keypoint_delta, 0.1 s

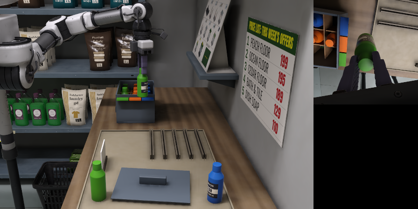R -53 328 1289, 0 100 -1, 40 -1 -92, 23. Base. Camera 587, 0 34 94, 100 -1 0

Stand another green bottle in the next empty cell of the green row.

R473500547509500480491500522 B500500500
